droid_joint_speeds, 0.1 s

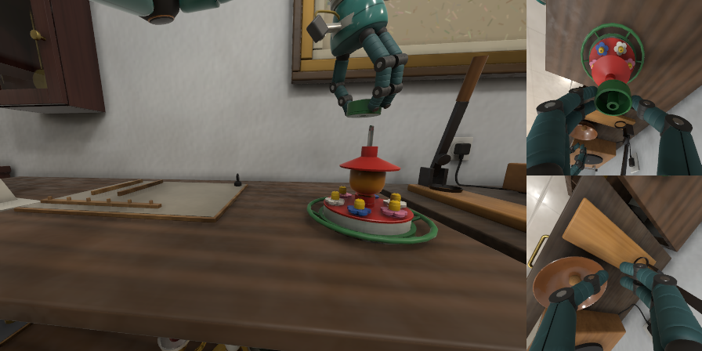R joints 131 66 -100 63 -56 68 134, 694 -244 159, 25 31 -92, 37 85 39, 15, tips 0 -17 145, 12 16 147, -12 16 147. L joints 134 61 -78 99 -74 84 117, 532 67 214, 19 -17 -97, 66 75 -1, 44, tips 0 30 145, 12 -30 146, -12 -31 146. Torso joints 365. Base. Head 31 10. Camera 172 48 144, 84 51 -17, 52 -85 0

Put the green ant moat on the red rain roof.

[0.00, 0.00, 0.00, -0.01, 0.00, 0.00, -0.01, 0.88, 0.000, 0.000, 0.000, 0.000, 0.000, 0.000, 0.000, 0.000, 0.000, 0.00, -0.12, -0.01, -0.08, -0.03, -0.01, 0.03, 0.77, 0.000, 0.000, 0.000, 0.000, 0.000, 0.000, 0.000, 0.000, 0.000, 0.000, 0.000, 0.000, 0.00, 0.00, 0.00]
